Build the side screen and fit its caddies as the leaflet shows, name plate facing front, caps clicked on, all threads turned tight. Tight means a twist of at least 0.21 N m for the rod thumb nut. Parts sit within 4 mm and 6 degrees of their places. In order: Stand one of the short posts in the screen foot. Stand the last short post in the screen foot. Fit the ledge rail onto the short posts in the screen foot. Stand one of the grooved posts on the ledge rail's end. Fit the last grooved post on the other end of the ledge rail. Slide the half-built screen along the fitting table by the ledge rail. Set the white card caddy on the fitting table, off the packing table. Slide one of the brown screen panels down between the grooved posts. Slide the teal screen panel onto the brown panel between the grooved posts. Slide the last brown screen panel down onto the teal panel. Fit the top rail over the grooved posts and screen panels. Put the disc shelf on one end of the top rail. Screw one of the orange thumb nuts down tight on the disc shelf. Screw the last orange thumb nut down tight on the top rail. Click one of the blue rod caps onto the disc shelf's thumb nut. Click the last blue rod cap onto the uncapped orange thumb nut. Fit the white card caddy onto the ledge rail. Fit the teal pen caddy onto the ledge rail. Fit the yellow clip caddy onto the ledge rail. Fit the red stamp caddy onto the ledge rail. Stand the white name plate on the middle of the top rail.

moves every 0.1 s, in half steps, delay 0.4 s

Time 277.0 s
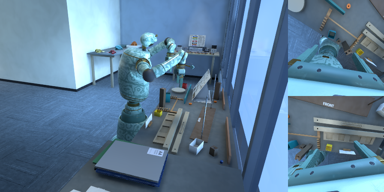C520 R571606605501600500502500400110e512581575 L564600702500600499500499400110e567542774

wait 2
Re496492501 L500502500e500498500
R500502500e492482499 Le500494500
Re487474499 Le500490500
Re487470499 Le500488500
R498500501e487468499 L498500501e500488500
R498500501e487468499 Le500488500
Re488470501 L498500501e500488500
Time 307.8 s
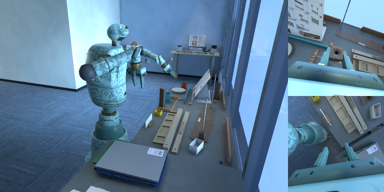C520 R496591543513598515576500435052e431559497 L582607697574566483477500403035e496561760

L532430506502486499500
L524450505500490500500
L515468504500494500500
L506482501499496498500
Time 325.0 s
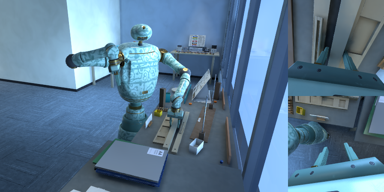C520 R463591556520598501506500400052e385558572 L563678572499600499405500532046e586591633

hold
hold
hold
L500492500
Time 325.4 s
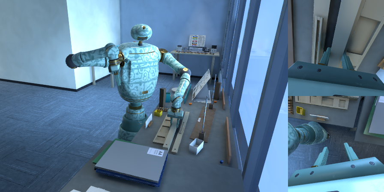C520 R463591556520598501506500400052e385558572 L563678572499600499405500532034e586591633

L500482500
L500464500
L500444500e520460500
L506422501e528446502
L511408505e535440507
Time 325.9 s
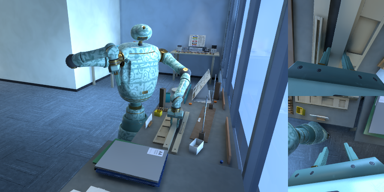C520 R464591556520598501506500400052e385558572 L563678573500600499405500532034e587591633

L519398506e538436514
L523394508e536432518
L527388510498502501500e535430521
L528388512e533430525
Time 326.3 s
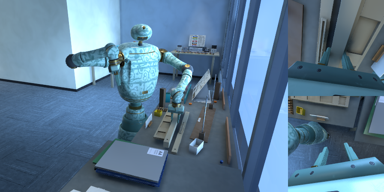C520 R463591556520598501506500400052e385558572 L564666573500600500405500532034e590584633

L531386512e529432526
L531386512e524434527
L530386510e520436527
L530386510498502501500e514436527
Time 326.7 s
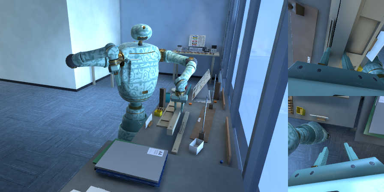C520 R464591556520598501506500400052e385558572 L569645575500600500406500533034e598570636

L530384510e511436529
L531386512e509436533
L535392514498500501500
L542402516
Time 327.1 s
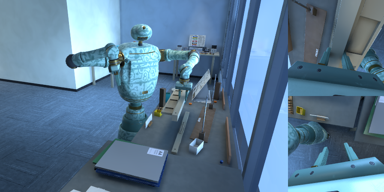C520 R464591556520598501506500400052e385558572 L575623578500600500406500533034e603556642

L554422523498502501500
L567442528
L583466536500502500500
L594480540500502500500
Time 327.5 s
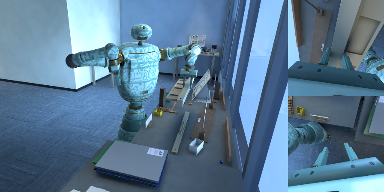C520 R464591556520598501506500400052e385558572 L583599581500600500406500535034e605541650

L601490543500502500500
L601492543502502499500
L599494544502502499500
L594494540503502500500
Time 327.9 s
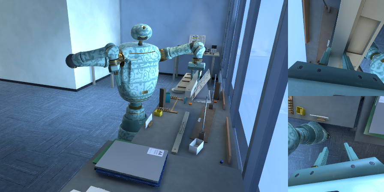C520 R464591556520598501506500400052e385558572 L597592587500600500407500537034e609539657

L583494536
L567494530500500500500
L547492523
L529492516
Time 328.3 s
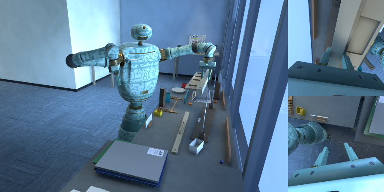C520 R464591556520598501506500400052e385558572 L621591597500600500409500541034e615544668

L512494506
L501494502
hold
hold
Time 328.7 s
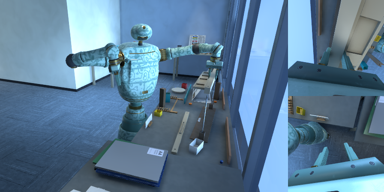C520 R464591556520598501506500400052e385558572 L633591602500600499409500541034e617546672

L498494501501502502500
L498494501
L497496500
L494498499498500501500
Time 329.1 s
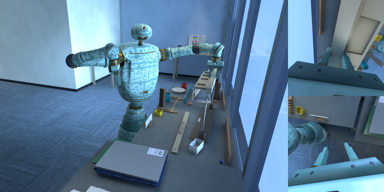C520 R464591556520598501506500400052e385558572 L633591602500600500409501541034e617546672

L496500501
L497500502
hold
hold
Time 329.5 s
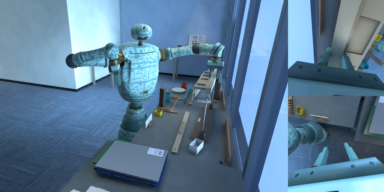C520 R464591556520598501506500400052e385558572 L633592601500600500409500541034e617546671

hold
L498494501
hold
L498496501
L497498502
L497502502
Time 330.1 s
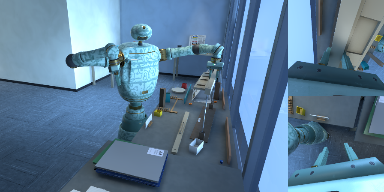C520 R464591556520598501506500400052e385558572 L633593601500600499409500542034e617547672

L498504501
L498502501
L498500501
hold
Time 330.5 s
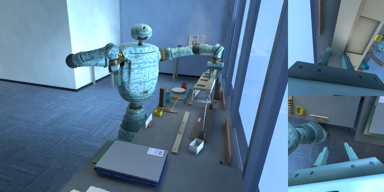C520 R464591556520598501506500400052e385558572 L633594601500600499409500542034e617547672

hold
hold
hold
L497494502
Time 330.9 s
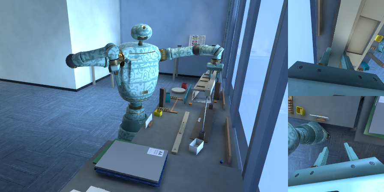C520 R464591556520598501506500400052e385558572 L633595601500600499409500542034e617548672

L495494504
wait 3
L498494501
L498498501
L498500501
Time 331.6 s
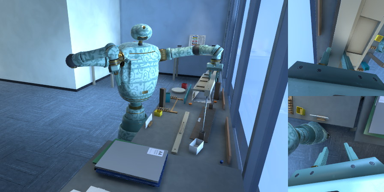C520 R464591556520598501506500400052e385558572 L633596602500600499409500542034e617548672

L497502502
L497500502
L498500501
hold
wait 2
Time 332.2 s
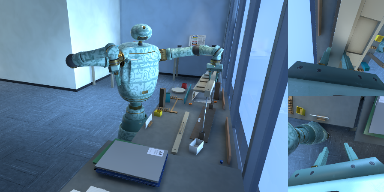C520 R464591556520598501506500400052e385558572 L633597602500600499409500542034e618549672

L498498501
L498504501501500502500
L500510500504500502500
L500512500505500504500
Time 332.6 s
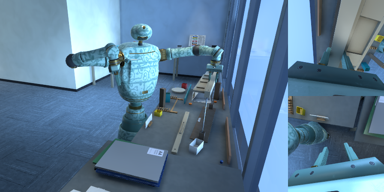C520 R464591556520598501506500400052e385558572 L633598601500600499409500542034e618549672

L498510501504500502500
L498508501
L500508500
L500504500
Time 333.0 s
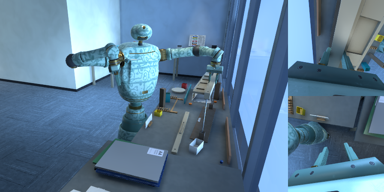C520 R464591556520598501506500400052e385558572 L633601601499600502409498542034e617551671

L500500500
hold
hold
hold
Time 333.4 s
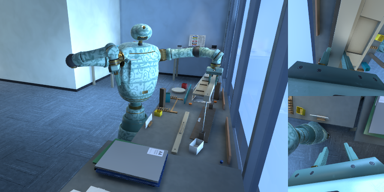C520 R464591556520598501506500400052e385558572 L633603601499600502409498542034e618552670

hold
L498496501
L500504503497500500500
L499514506
L499530506499500498500
L498546504
L498558504e503526500
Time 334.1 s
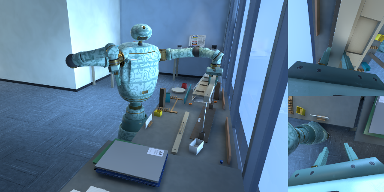C520 R464591556520598501506500400052e385558572 L633604601499600502409498542034e618552671

L498564504e502526499
L498566504e500528497
L498564504e499528491
L498564504
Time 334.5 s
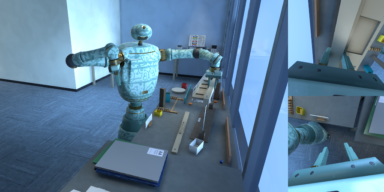C520 R464591556520598501506500400052e385558572 L633611602500600500409500542034e619556673

L498566504
L498566504
L500566503
L500566503
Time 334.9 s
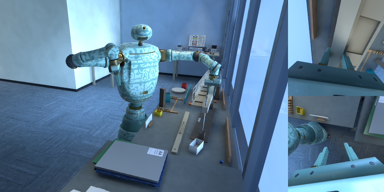C520 R464591556520598501506500400052e385558572 L633628601500600500409500542034e619564672

L498564504
L498562504
L498558504
L498548504
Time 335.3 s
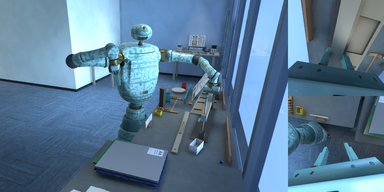C520 R464591556520598501506500400052e385558572 L633643601500600500409500542034e618572670

L500538503
L500526503
L498514501500500500500
L497504502
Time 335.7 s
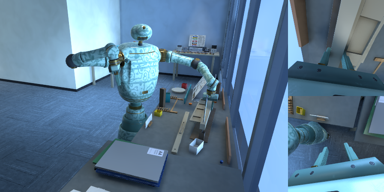C520 R464591556520598501506500400052e385558572 L633656601500600500409500542034e617578668

L497500502
hold
hold
hold
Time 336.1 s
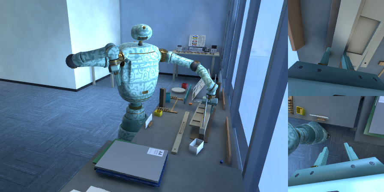C520 R464591556520598501506500400052e385558572 L633663601500600499409500542034e615582667

L498502501502500499516
hold
hold
hold
hold
